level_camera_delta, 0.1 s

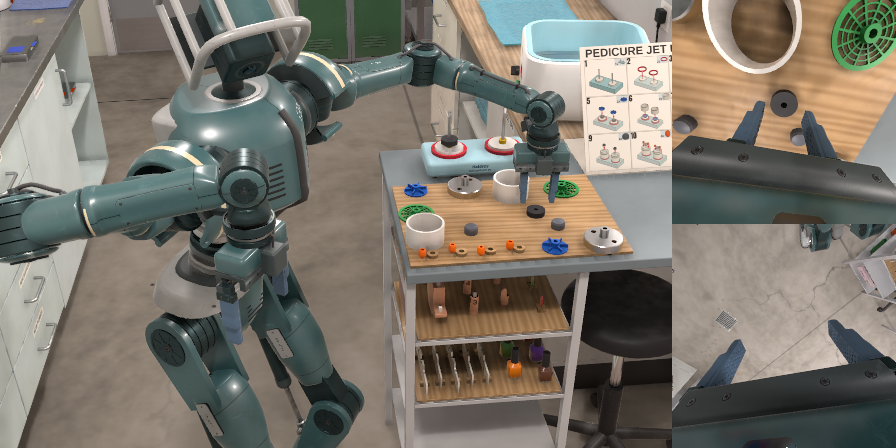R -137 749 979, 0 100 0, 46 0 89, 110. L 400 988 1663, 0 100 0, 100 0 -4, 50. Base. Camera 1040, -2 53 85, 100 4 0

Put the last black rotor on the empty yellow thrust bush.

R500500500 L500504500500500500500 B500500500
